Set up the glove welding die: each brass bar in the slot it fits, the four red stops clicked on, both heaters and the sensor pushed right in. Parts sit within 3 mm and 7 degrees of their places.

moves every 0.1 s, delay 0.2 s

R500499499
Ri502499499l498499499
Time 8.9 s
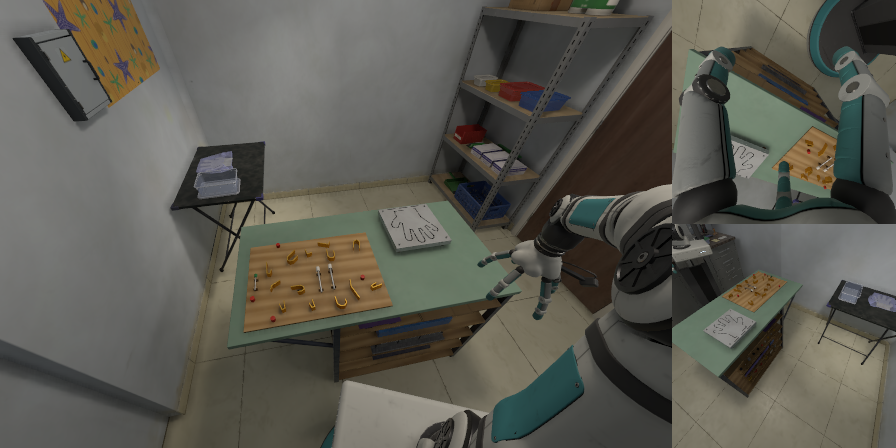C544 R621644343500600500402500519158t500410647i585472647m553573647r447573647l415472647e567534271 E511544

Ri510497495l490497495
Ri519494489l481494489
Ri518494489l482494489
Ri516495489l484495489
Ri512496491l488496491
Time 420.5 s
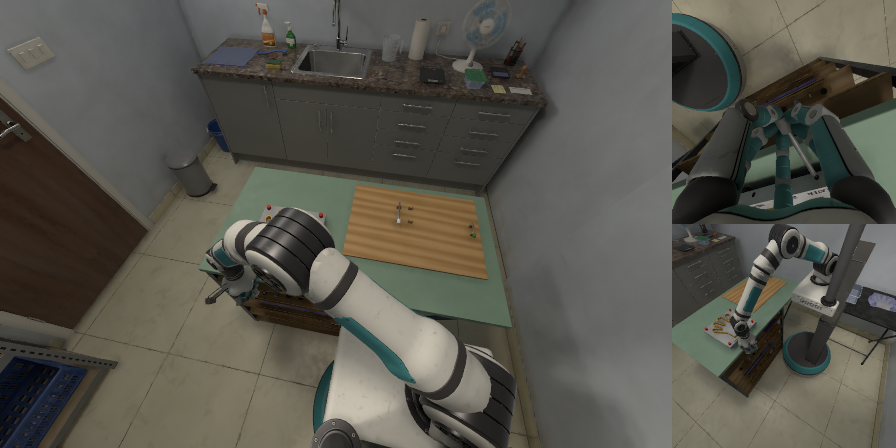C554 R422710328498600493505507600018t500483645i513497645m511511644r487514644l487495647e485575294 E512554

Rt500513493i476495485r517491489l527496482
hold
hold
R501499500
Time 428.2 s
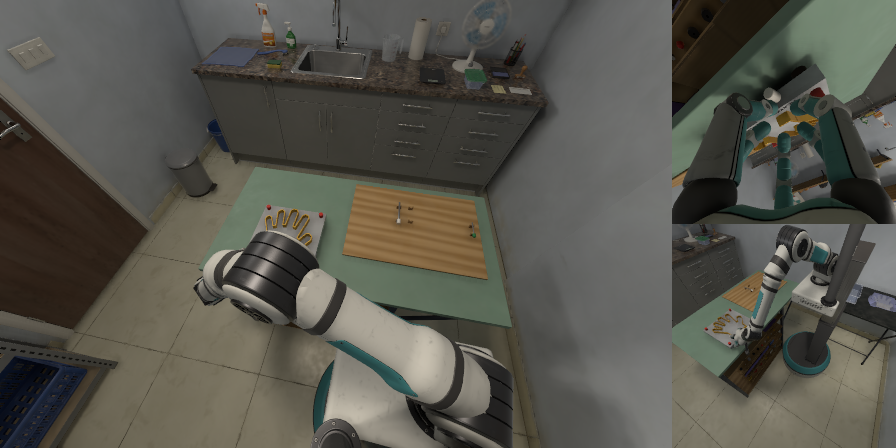C554 R427697352512573567514432572035t500474646i525492647m515521647r485521646l475492647e480575284 E512554

R538493516494499501500
R550497520492499502500
R557498523491499502500
R560499524490499502500
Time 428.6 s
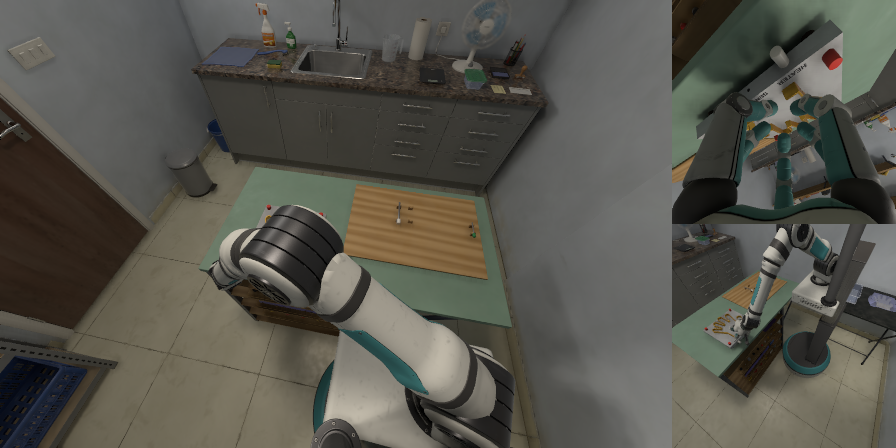C554 R440692358511578562513437577036t500474646i524492647m515521647r485521646l475492647e488565287 E512554

R561499524490499501500
R561499524490499501500
R561499524490499502500
R559498523491499502500
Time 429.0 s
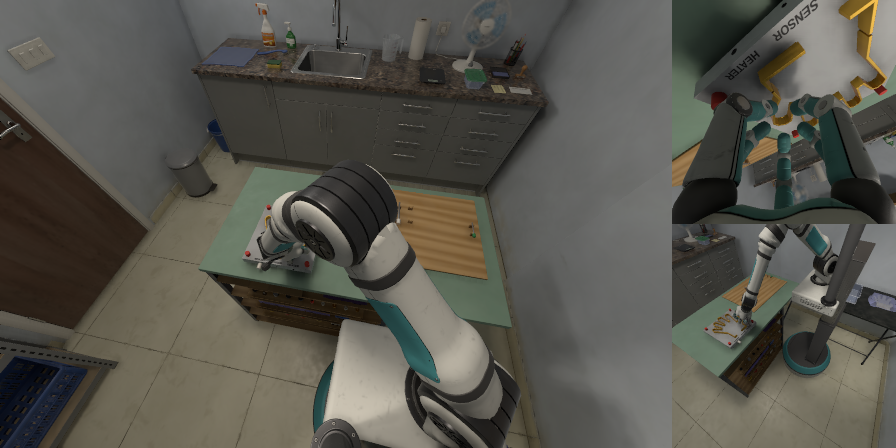C554 R466693368507586550513450585036t500474646i524492647m515521647r485521646l475492647e503555296 E512554

R555498521491499501500
R551498519492499501500
R549499519492498501500
R549499518492498500500
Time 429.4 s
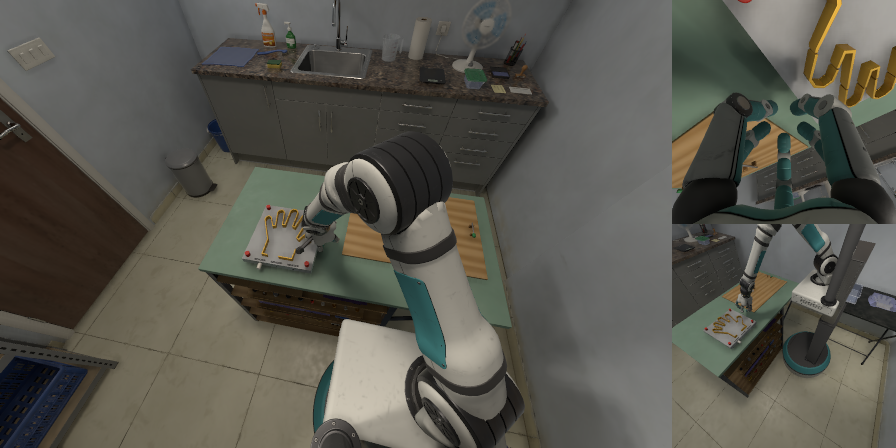C554 R491692378504593537513463592036t500474646i524492647m515521647r485521646l475492647e518551304 E512554

R550499519492498500500
R553499520491499501500
R555498522491499501500
R558498523491498501500
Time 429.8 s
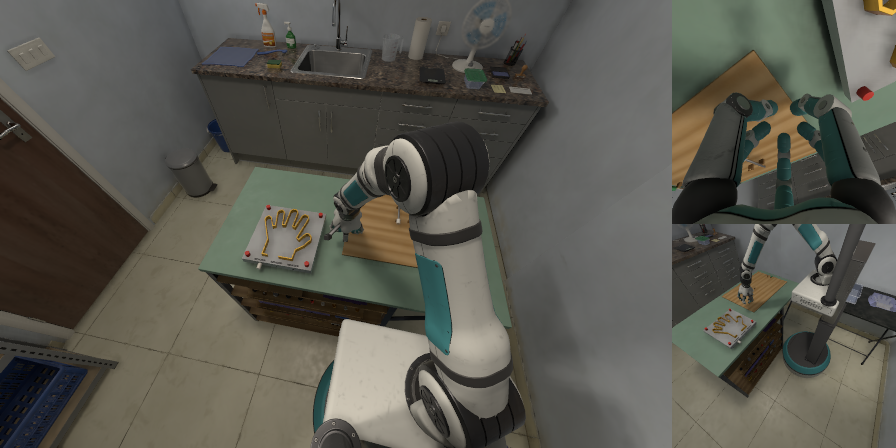C554 R513693387502597525511475596036t500474646i524492647m515521647r485521646l475492647e531551310 E512554

R559499523491498501500
R559499523491498500500
R555499521491498500500
R550499519492499500500
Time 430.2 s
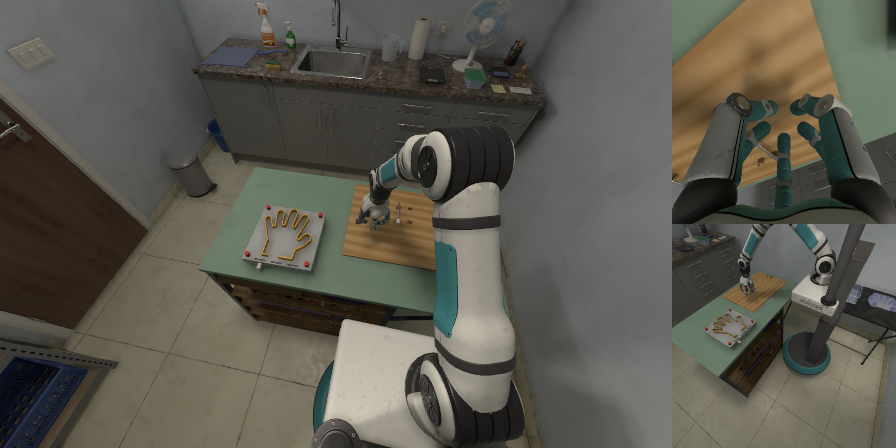C554 R538693397500599511509489599036t500474646i524492647m515521647r485521646l475492647e544556318 E512554

R543501516493499500500
R535506513494499500500
R527511510496500500500
R519516506498500500500
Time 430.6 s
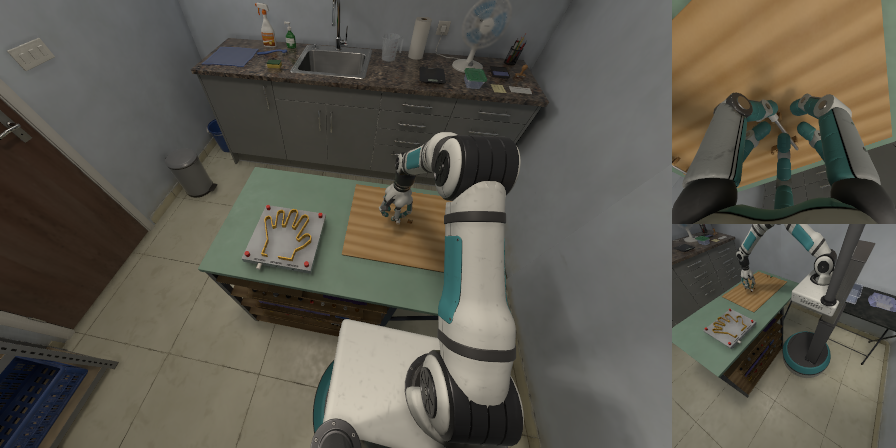C554 R559693405499600498507502600036t500474646i524492647m515521647r485521646l475492647e555565326 E512554

R512515503499499500500
R506510501
R503505500
hold
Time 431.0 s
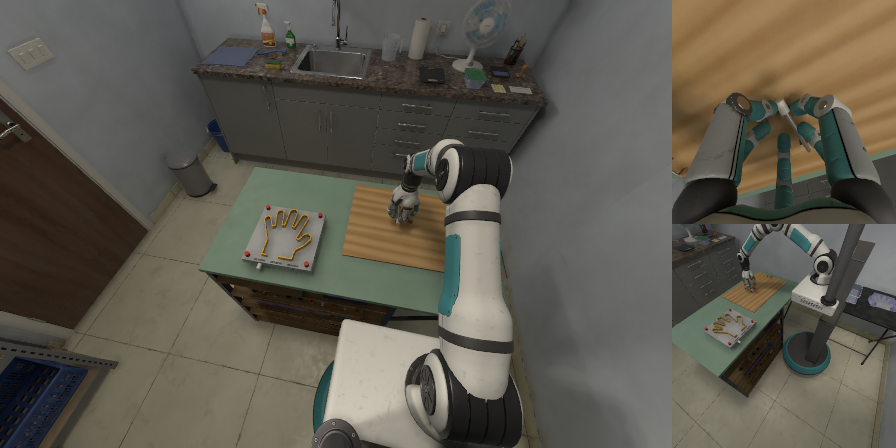C554 R566700408498600494506506600036t500474646i524492647m515521647r485521646l475492647e559574331 E512554

hold
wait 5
R500499498
hold
hold
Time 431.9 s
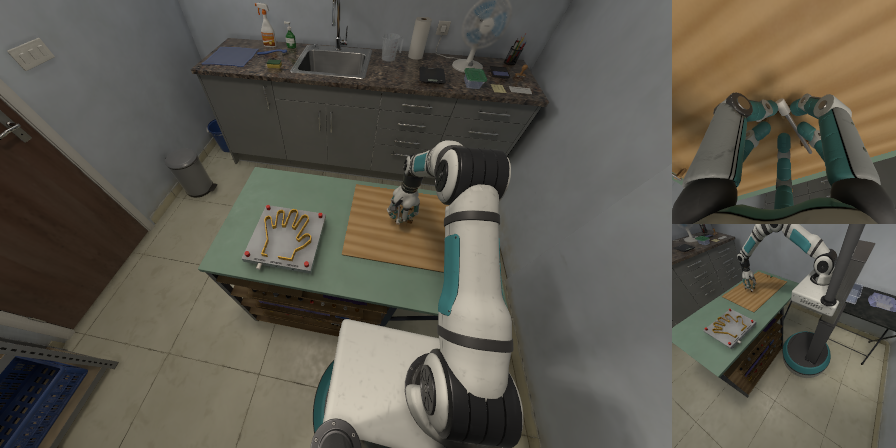C554 R566701408499600495506505600036t500474646i524492647m515521647r485521646l475492647e559575331 E512554

hold
R501499498
R501501498
R500506498499500500500
R500512497
R501515498
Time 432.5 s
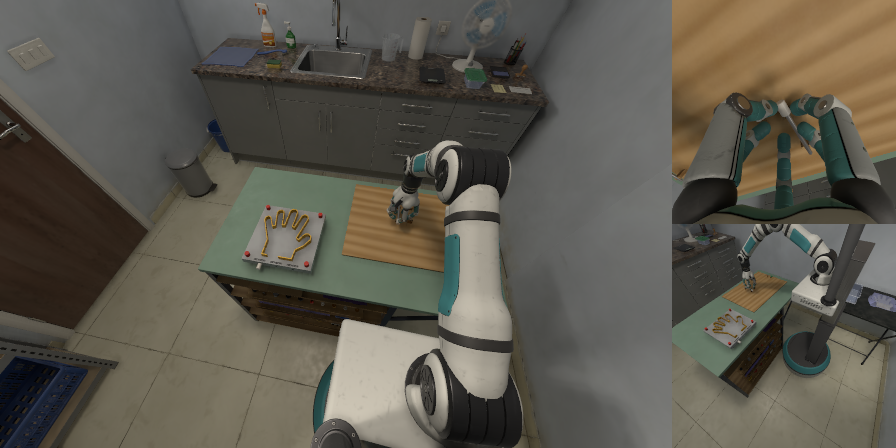C554 R566701408499600495506505600036t500474646i524492647m515521647r485521646l475492647e559575331 E512554

R501514499
R501510499
R500505499
R500502498
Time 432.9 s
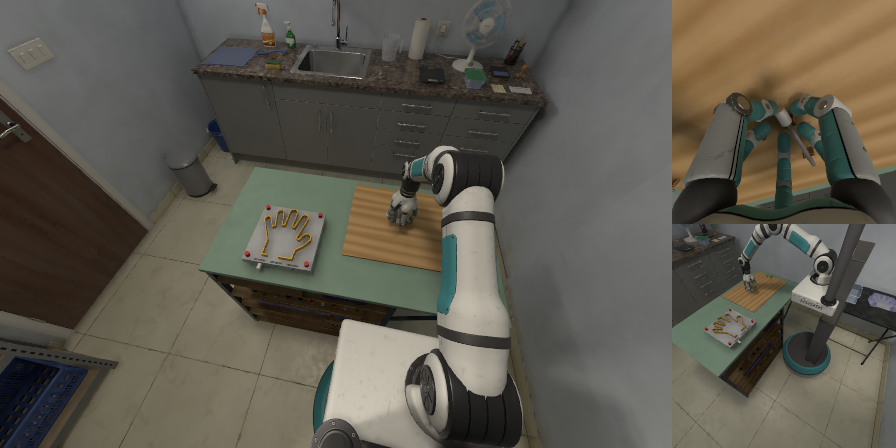C554 R566708407499600493506507600036t500474646i524492647m515521647r485521646l475492647e559579333 E512554

R501501498
hold
Rt500501500i498501500m499498500r499500500l502501500
Rt500505500i495502500m497496500l505502500
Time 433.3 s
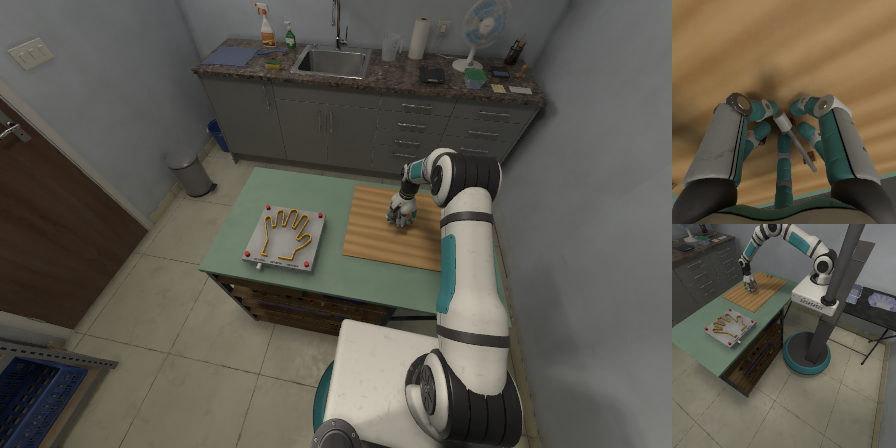C554 R566709407499600494506506600036t500474646i524492647m515521647r484522646l475492647e560580334 E512554

Rl505502500
Rt500505500i495501500m500499500l506502500
Rt500505500i495501500m500500499l506502500
Rt500505500i495501500l506502500
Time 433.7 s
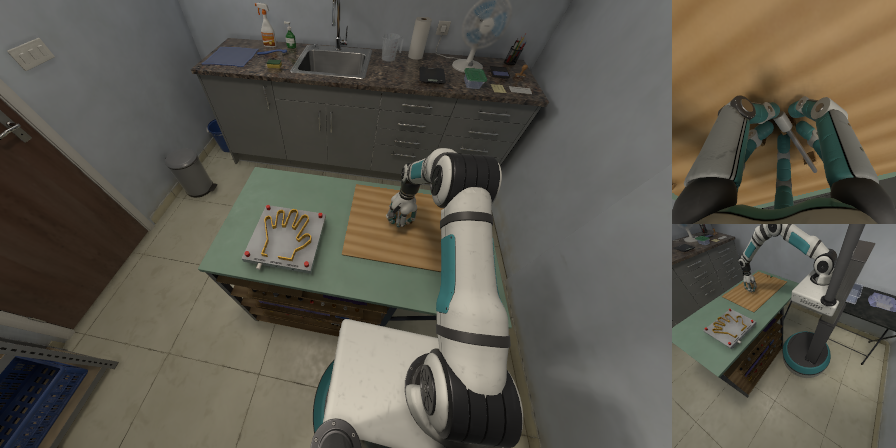C554 R566709407499600494506506600032t500478647i521494647m514519647r484522647l479494647e560580334 E512554

Rt500499500i495502500l506502499
Rt500499499i495502499l506502499
Ri495502500l506502500
Rt500505499i496501498m497497499r503497499l504501498
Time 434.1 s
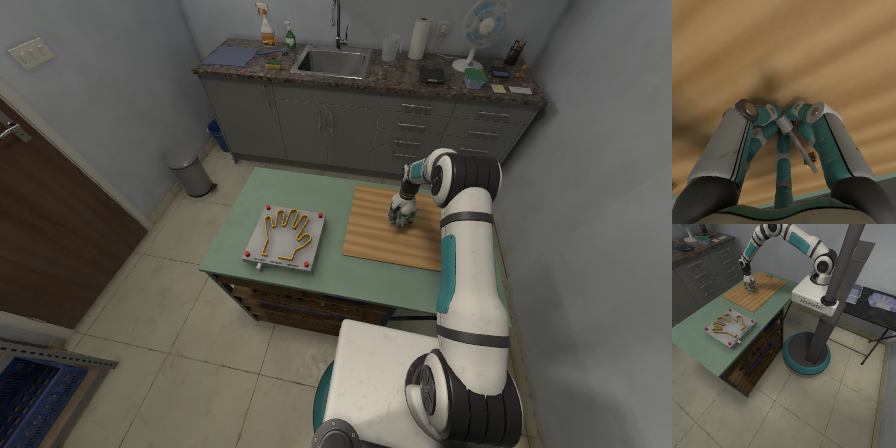C554 R566709407499600494506507600032t500480647i516495647m515520647r483522647l485496647e560580334 E512554

Rt500505499i496501497m497497498l504501497
R500500499
hold
R501498500499500500500
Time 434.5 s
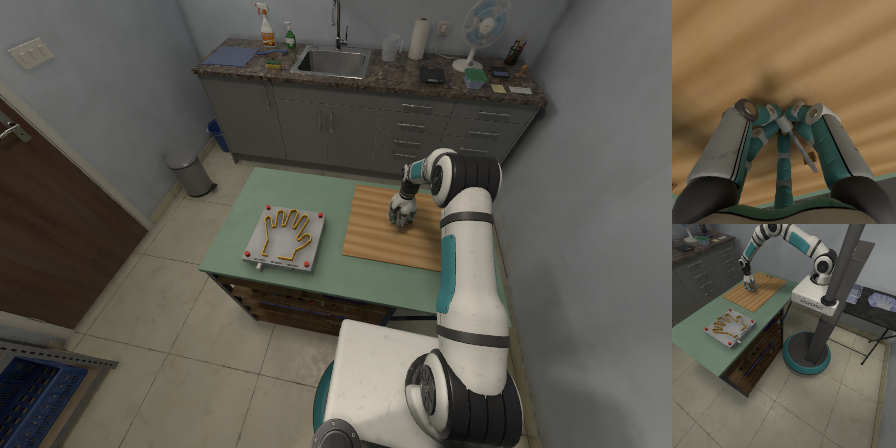C554 R566709407499600494506507600030t500481647i515495647m514519646r484522647l486496647e560580334 E512554

R501496500497500501500m498498499r502497498
R501494500495500501500
R501494500494500501500
R501494501495500501500
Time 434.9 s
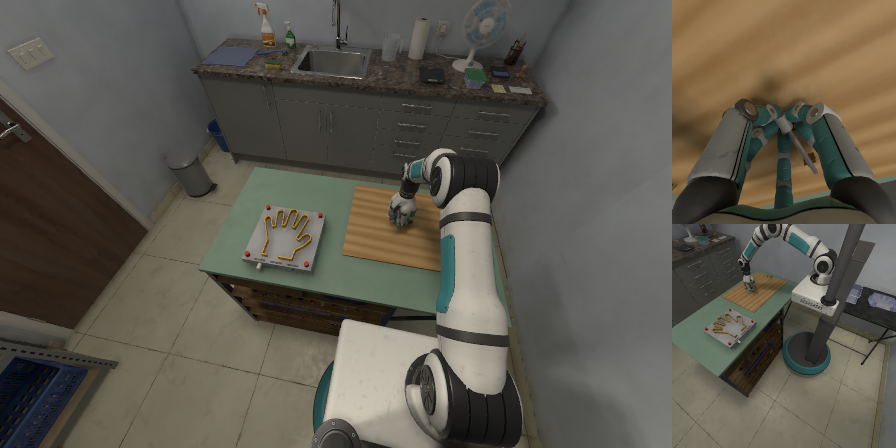C554 R566709407498599490506510599030t500481647i515496646m514518646r484522646l486496647e560582334 E512554

R501495500496500501500
R501495500497500501500
R501497500497500501500t500504498i497500499
Ri497499499
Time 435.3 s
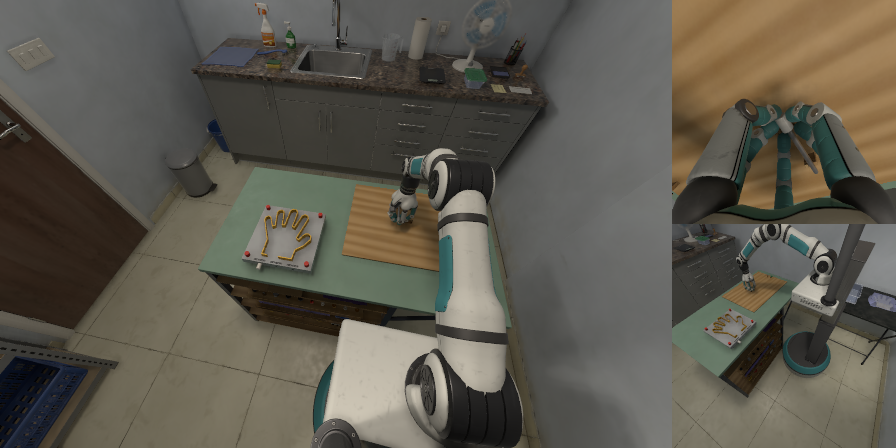C554 R566707407497598483506517598026t500482647i515496646m513517645r486519645l486497647e560585336 E512554

R500499499
Rl503499499
hold
Rt500505498i494499498m498498499r501498500l506500497
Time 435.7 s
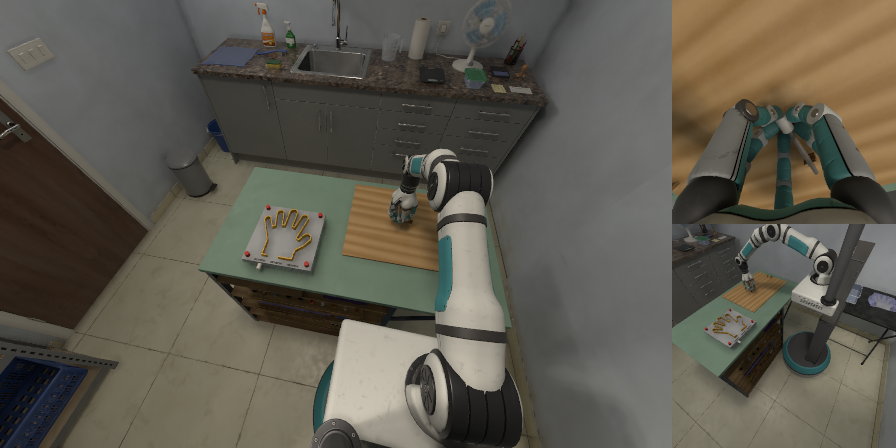C554 R566707408496598481506520598025t500482646i515497646m512517645r486519645l486497647e560587336 E512554

Rt500509495i488501494m494492495r505493496l513502493
Rt500514492i481503489m490486491r510487492l520504488
Rt500515491i479503487m489485489r510487491l522504486
Rm489486490
Ri480501488m489492493l522503486
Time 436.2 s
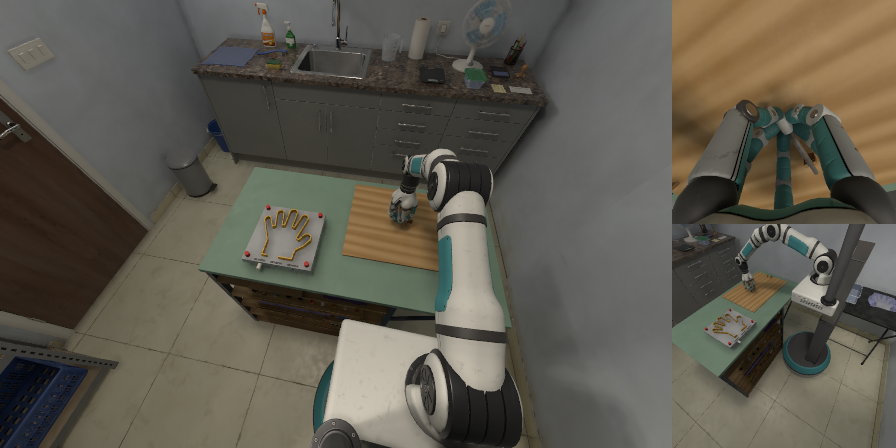C554 R566707408496598481506520598019t500484645i513498646m512514644r488516643l487498646e560587336 E512554

Rl522502486
R501495499m489494493r510489492
R501489499
R500479498i480500488m488494493l522501486
R497472496
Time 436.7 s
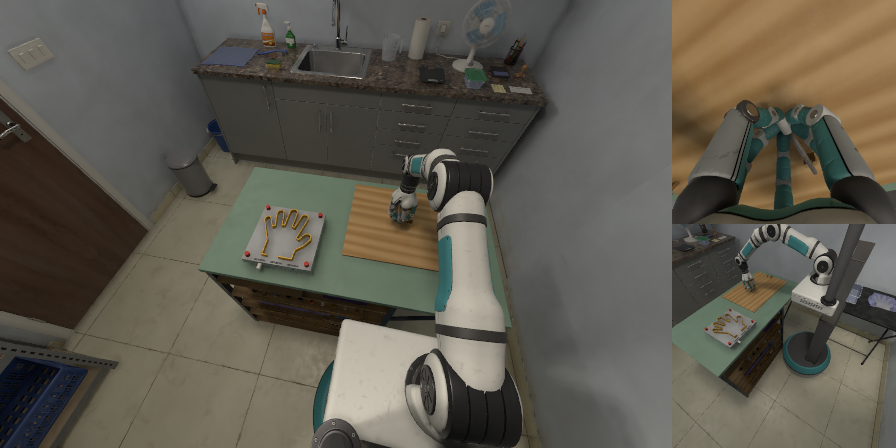C554 R566706408496598481506520598018t500485645i513498645m511511643r488516643l487498646e560586336 E512554

R489472490
R480479482t500514491i480499488m487495494l522500487
R468488472501501499500
R458495465
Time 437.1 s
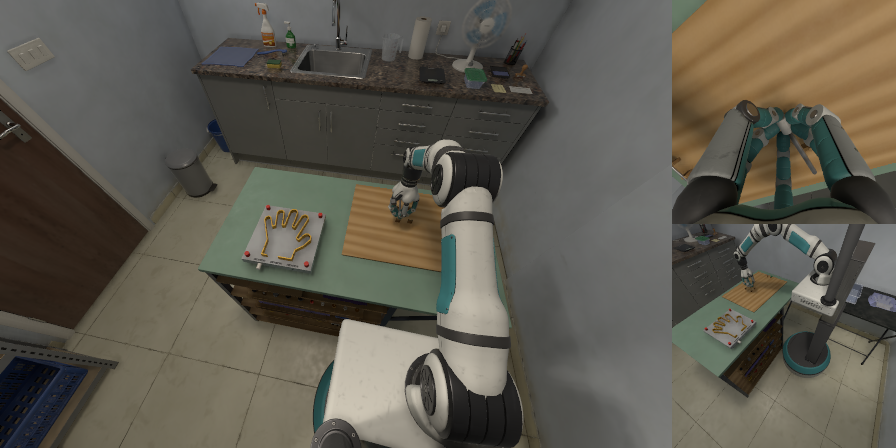C554 R564696406496598481506519598018t500485645i513498645m511511643r488516643l487497646e559578333 E512554

R453498460502500500500i480498488m487495493l521499487
R452499459
R451498458501500500500t500515491i480497488m486496493r511489491l522499487
R451499458501500500500
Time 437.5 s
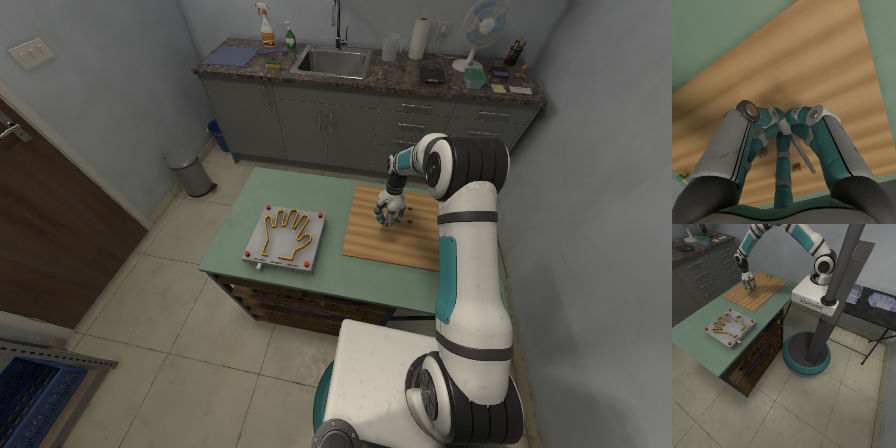C554 R546693392497599483507517598018t500485645i513498645m511512643r487516643l487497646e550564325 E512554

R451499458501501500500
R451499459501501500500i480496489m486497494r512489491l522498487
R451498459501500501500
R451498458502500501500
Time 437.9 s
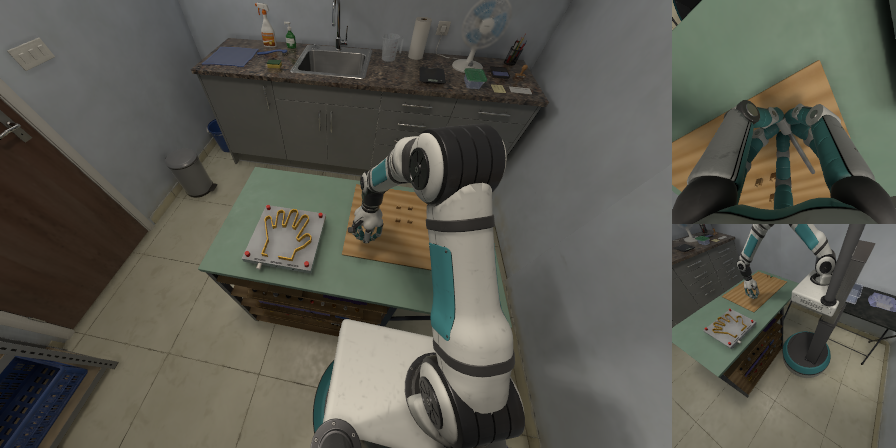C554 R524693373498599485508515599018t500485645i513498645m510512643r487515643l487497646e539555316 E512554

R451499458
R451499458501500500500t500515490i480495489m486498494
R451499459501500500500
R451499459501500500500
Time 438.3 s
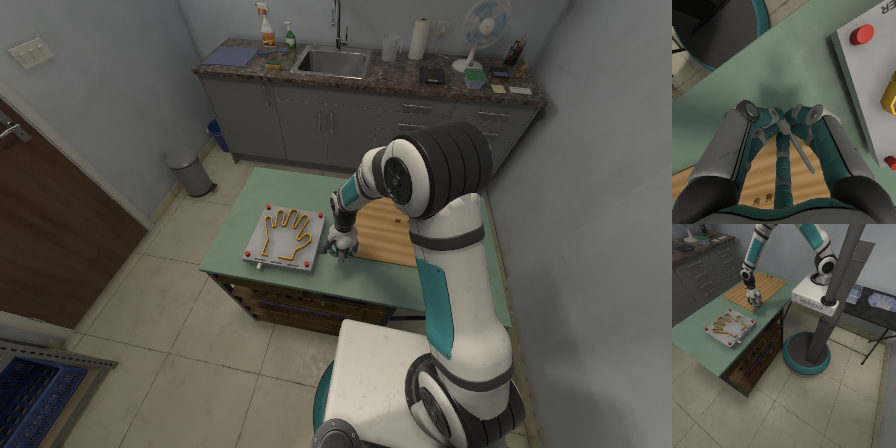C554 R502693355498599488508512599018t500485645i513498645m510512643r487515643l487497646e528549307 E512554

R451499459501500501500
R452499459501500501500t500516490i480494489m485499494l522497487
R455498461501500500500
R458498465501501500500
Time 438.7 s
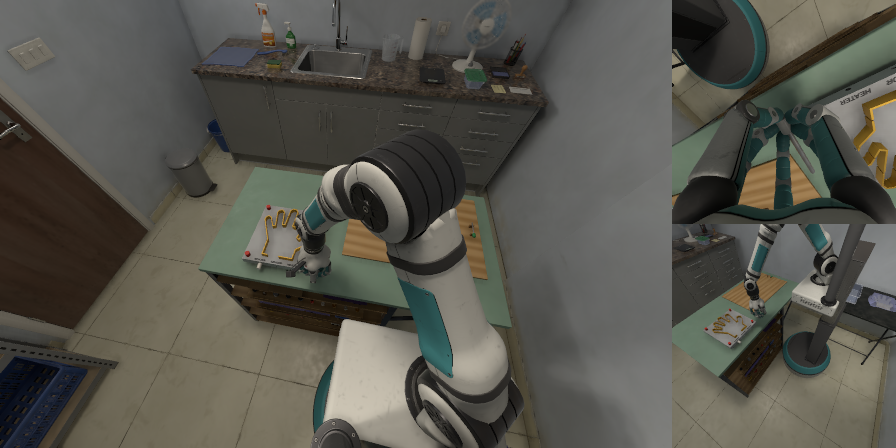C554 R480693337499600490508510599018t500485645i513497645m510512643r487515643l487497646e517547297 E512554

R463499470501501501500
R470500475m485499494r514489490l522496487
R478502481
R484505487500500500500
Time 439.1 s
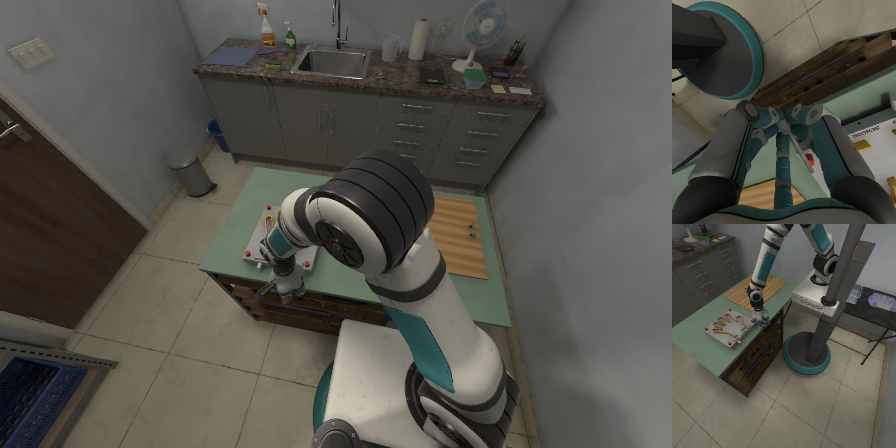C554 R462693322499600493509507599018t500485645i513497645m510512643r487515643l487496646e508547289 E512554

R490511492
R495518495
R499522498
R501522499
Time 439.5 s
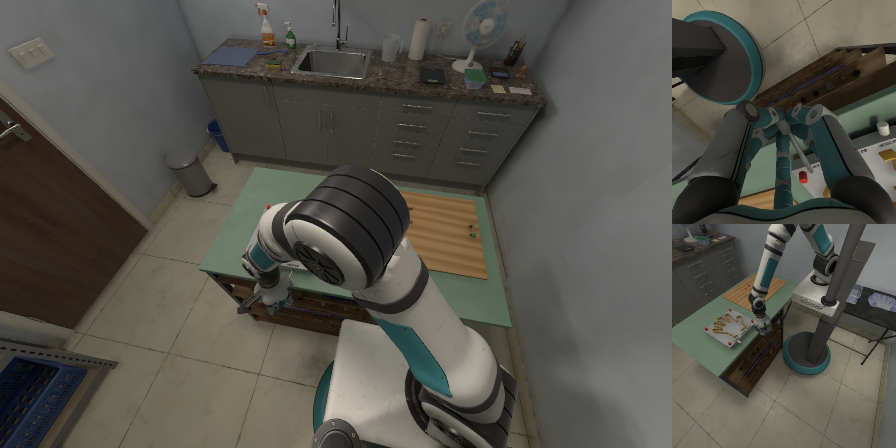C554 R454696316500600493509507599018t500485645i513497645m510512643r487515643l487496646e503550287 E512554

R501521500
R501519500
R501513500
R501507499
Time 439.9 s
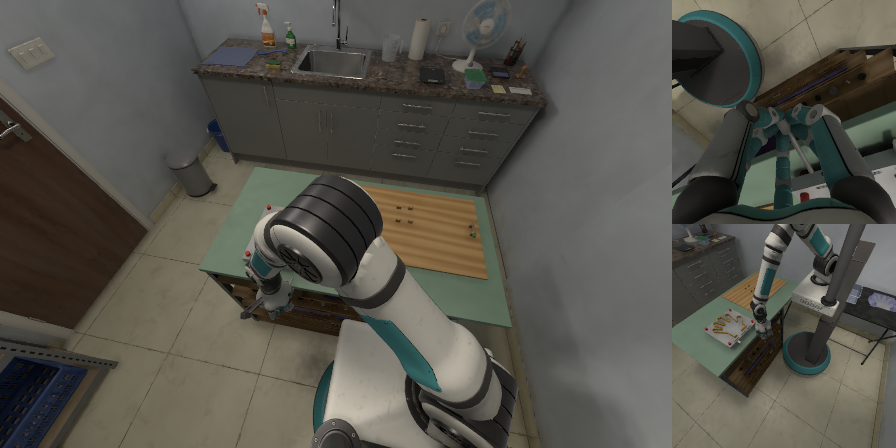C554 R453706315499600492509508599018t500485645i513497645m510512643r487515643l487495646e498556290 E512554

R501502499501500501500
hold
hold
Rt499516490m485500495l521498488
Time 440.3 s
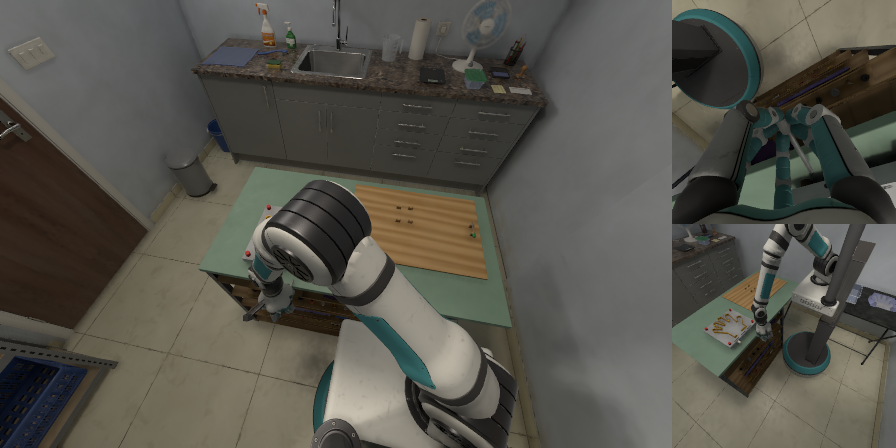C554 R453710315499600493509507599018t500485645i513497645m510512643r487515643l487495646e496559291 E512554

hold
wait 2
R501498504501499500500
R502498508502497500500r515489489l522499487
R502498511502496499500
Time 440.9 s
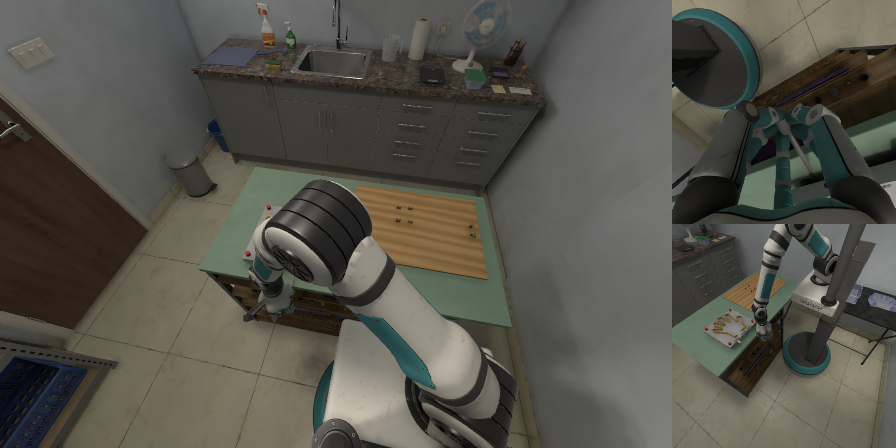C554 R453710315499600493508507599018t500485645i513497645m510512643r487515643l487495646e496559291 E512554

R502498512502496499500
R502498510502497500500
R502498507502498500500
R501498504
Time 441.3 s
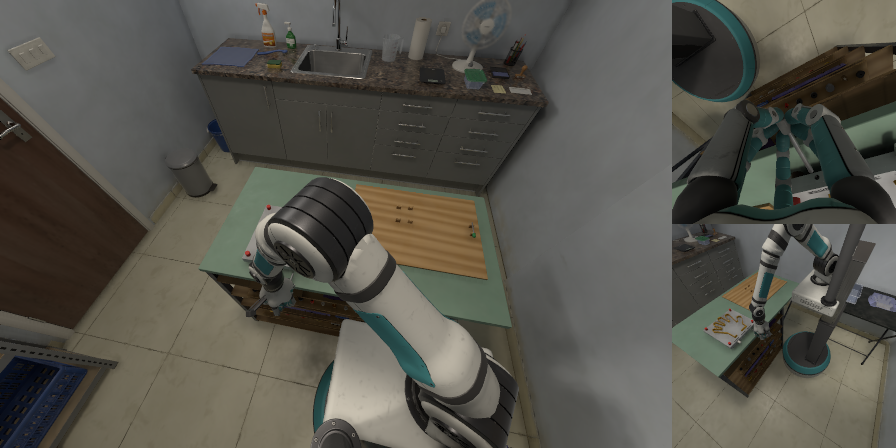C554 R454710320500600496503504600018t500485645i513497645m510512643r487515643l487495646e496559293 E512554

R501498501501499500500
R501499500
hold
hold
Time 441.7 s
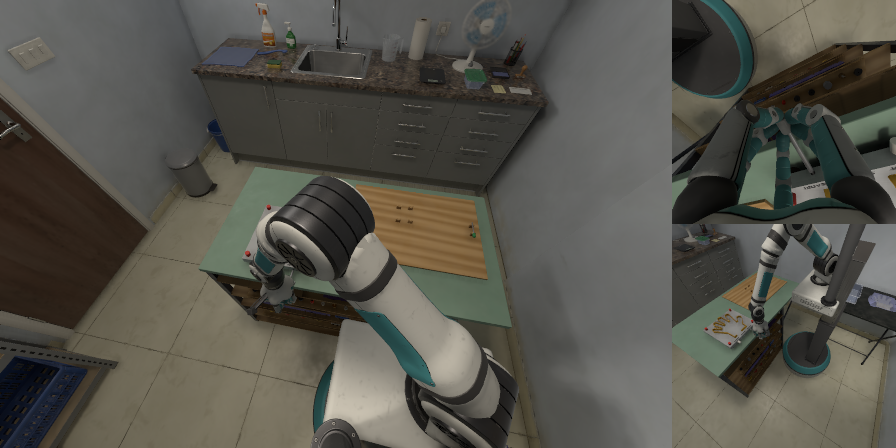C554 R454709322500600498501502600018t500485645i513497645m510512643r487515643l487495646e497559293 E512554

R501499500
R501499501t499516490r516489489l521499488
R501499502t499516490
R501499502t499516489
R502499502t499516489l522499487
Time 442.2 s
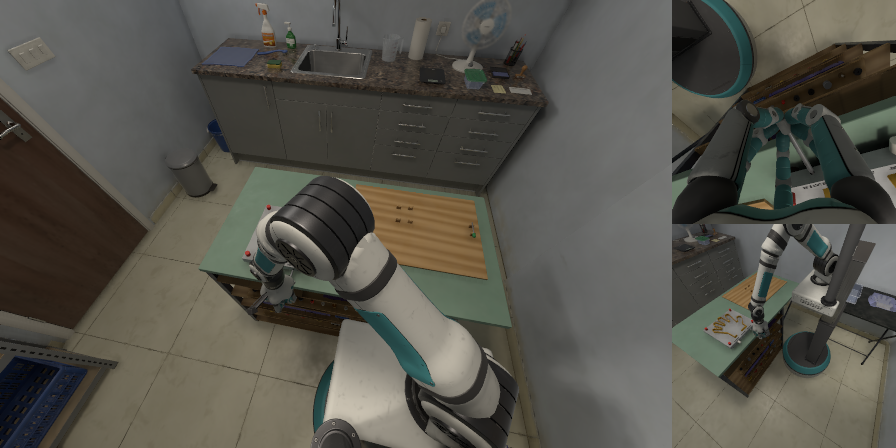C554 R454709323500600498501502600018t500485645i513497645m510512643r487515643l487495646e497559293 E512554

R502499502t499516489
Rt499516489r516488488
Rt499516490i481493490l521499488
Rt499516490
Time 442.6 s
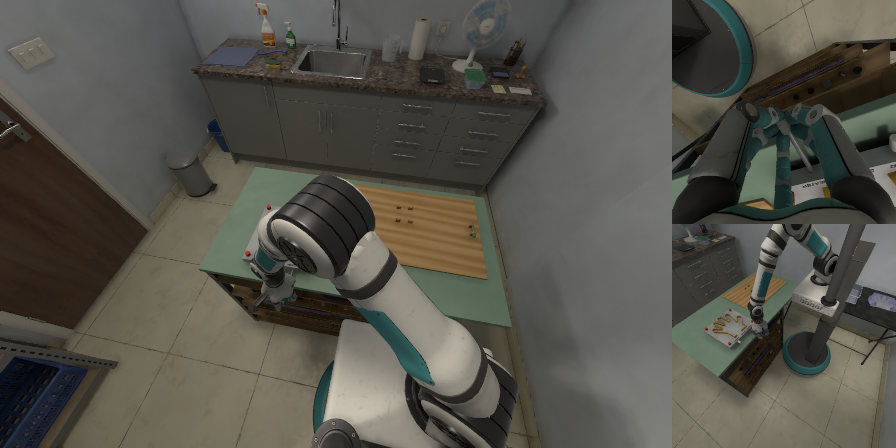C554 R454709324500600498501502600018t500485645i513497645m510512643r487515643l487495646e497559294 E512554

Rt499516489
Rt499516489l522500487
R501499501t499516489
R501499502t499516490l521500488
R501499502t499516490
R501499502t499516490
Rt499516490l522500487
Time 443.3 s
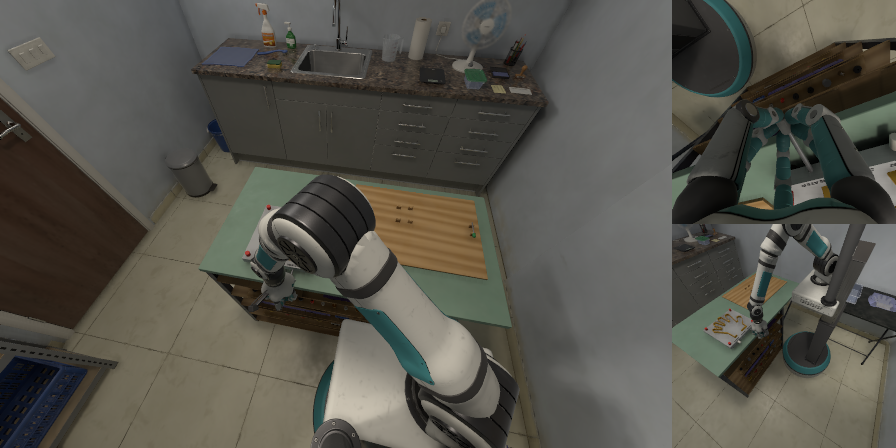C554 R454709325500600498501502600018t500485645i513497645m510512643r487515643l487495646e497559294 E512554

Rt499516490
Rt499516490
Rt499516490l521500488
R501499500t499519488i477495487m483496492r518485485l528502481
R502499501t499524483i470498480m479490486r522479478l535505473
R502499504t498525482i469498479m478489485r522479477l536506472
R503499508t498525482
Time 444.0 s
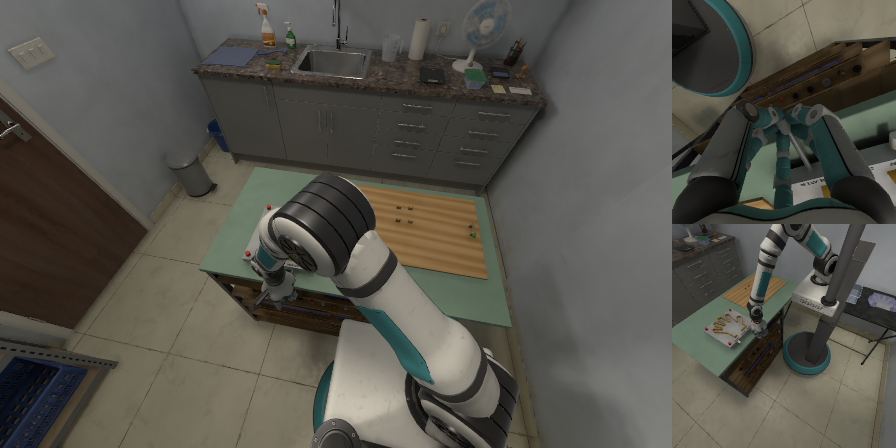C554 R454710325500600498501502600017t500485645i513497645m510512643r487515643l487495646e497560295 E512554

R504499513500499500500t498525481i469497478l533504475
R504499515t498525481r522479477l532504476
R504499515t498525482i469496479
R504499514t498525482l533505475
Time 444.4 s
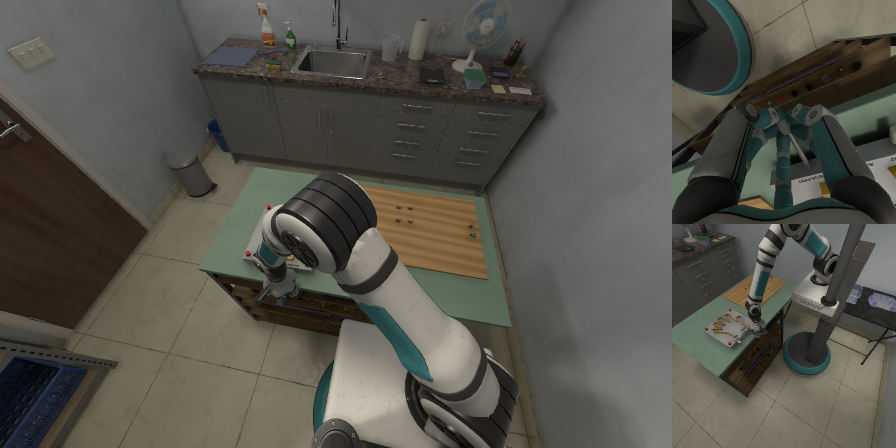C554 R455710329500600498500502600017t500486644i512498645m510512643r488515643l487496646e498560297 E512554

R504499513500499501500t498525481m478490486l533505474
R504499509t498525481i470495479r523479477l533505475
R503499506t499520487i475499484m486490490r516482484l526504483
R501499503t500507496i492499496m494497497r507494495l510501495
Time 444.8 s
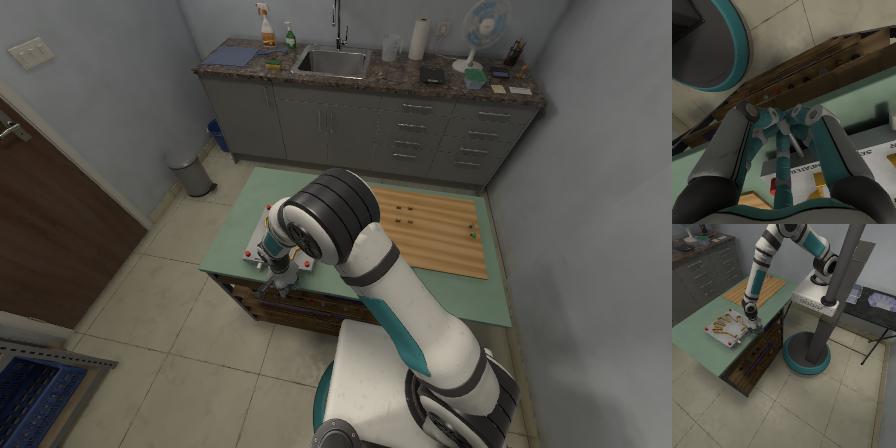C554 R457710336499600497499503600016t500486644i512498645m509512643r488515643l487496646e500562300 E512554

Rt500499500i500499500m500501500r500500501l500499500
Rm500501500r500501500
Ri500499500m500501500r500501500l500500499
Rt500500499i500499499l500500499
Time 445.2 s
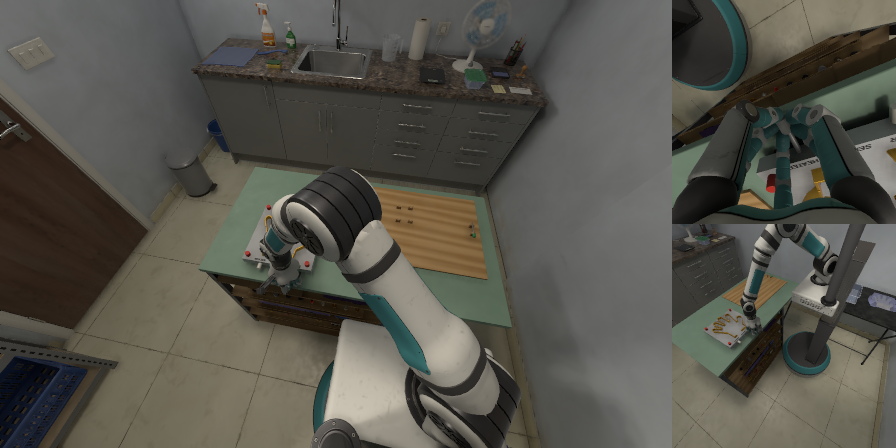C554 R457710338499600498499502600019t500484645i513498646m511512643r487515643l486495647e500562301 E512554

R501499499501500499500t500498499i502499499m501503499r499502499l498499499
R501498499507502499500t500497499i503499499r499503499l498499499
R501496498513503499500i503498500m501504500
R501496497514503499500t500498500r499502500l498499500
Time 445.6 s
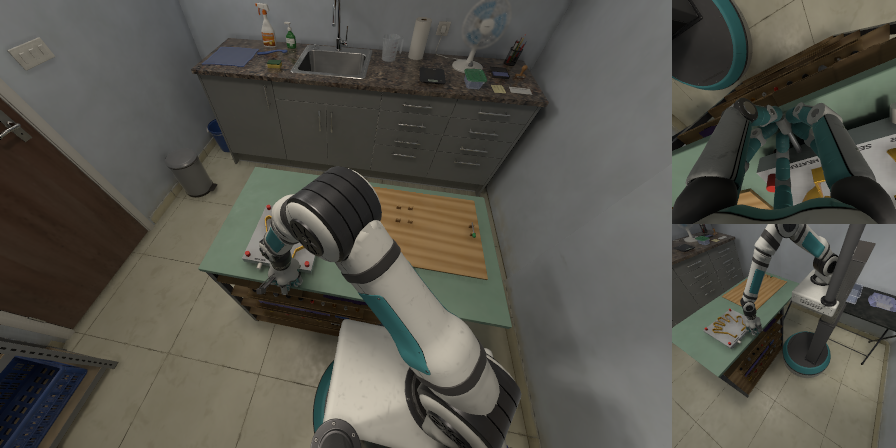C554 R457710338500600498499502600022t500482645i515497645m512513643r485517644l484495646e500562301 E512554

R500496497514503499500t500497501i505497501m501503502r499503502l495498500
R500497498514504498500t500497502i505497501m502503503r499503503l494498501
R501497497514504498500t500497502m501502503
R501497497515503499500r500501502
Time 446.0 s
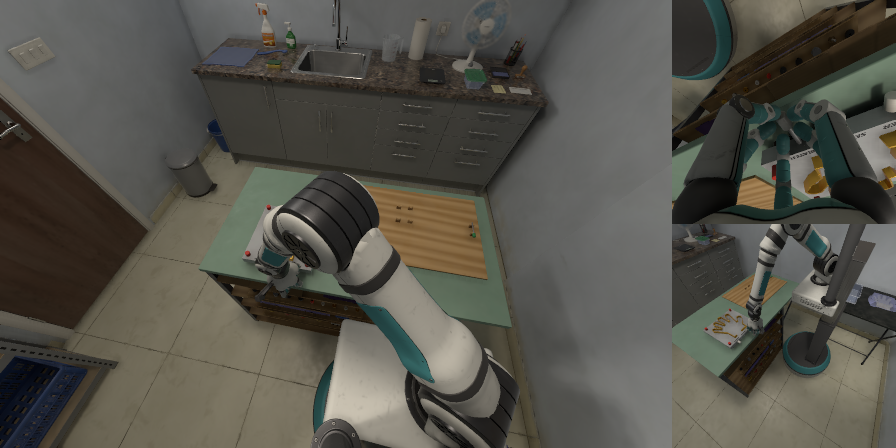C554 R457708338502598518504482598028t500479644i518495645m512517643r484520643l482494646e498559295 E512554

R501497497515503499500r501499501
R500497497515504499500
R500498497517505499500m500501500r502498500
R500498497520505498500r502498500
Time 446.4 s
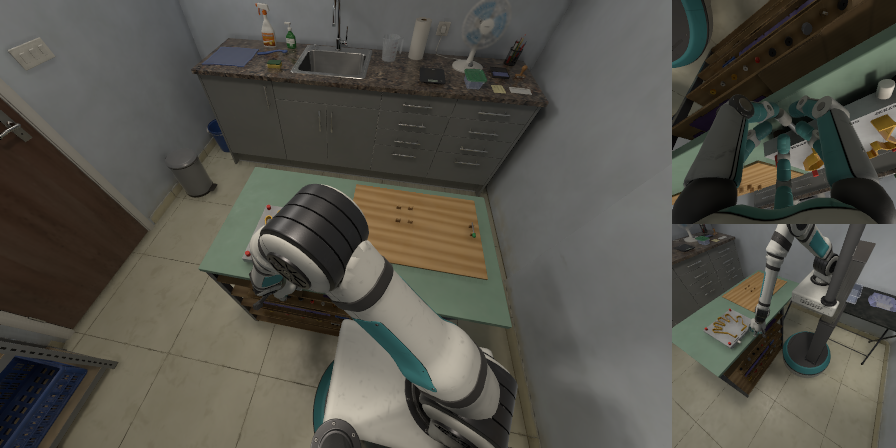C554 R457707337506592538508461592033t500477646i522493646m514519646r484522646l477492647e494559289 E512554

R500498498519504498500
R501498500514503499500
R502498505509502500500
R503499511
